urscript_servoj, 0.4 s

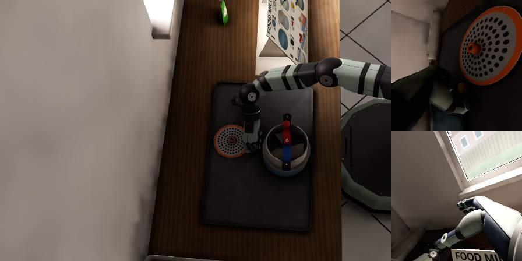R joints 149 21 -7 111 -58 12 25, 554 -108 1154, 14 97 -20, 99 -12 8, 81, tips 13 -10 103, 18 89 104, 3 90 105, -11 90 102. L joints 88 -19 -20 38 45 -65 44, 574 250 796, -37 11 -92, -27 -96 -1, 18, tips 14 -18 91, 14 -61 92, 5 -36 62, -8 -34 55. Torso joints 696. Base. Camera 494 952 2463, 16 -40 -90, -99 -11 -13
servoj([2.6010, 0.3595, -0.1251, 1.9426, -1.0116, 0.2103, 0.4350]) # right
rq_move(0) # right
set_thumb([0.013, -0.010, 0.103]) # right
set_index([0.018, 0.089, 0.104]) # right
set_middle([0.003, 0.090, 0.105]) # right
set_ring([-0.011, 0.090, 0.102]) # right
servoj([1.5338, -0.3382, -0.3573, 0.6624, 0.7890, -1.1328, 0.7643]) # left
rq_move(197) # left
set_thumb([0.014, -0.018, 0.091]) # left
set_index([0.014, -0.061, 0.092]) # left
set_middle([0.005, -0.036, 0.062]) # left
set_ring([-0.008, -0.034, 0.055]) # left
set_torso([0.696])
set_base([0.000, 0.000, 0.0000])

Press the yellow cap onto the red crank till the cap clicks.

servoj([1.5007, -0.3353, -0.3760, 0.6318, 0.7748, -1.1410, 0.7822]) # left
set_index([0.013, -0.061, 0.092]) # left
set_base([0.000, 0.000, 0.0001])
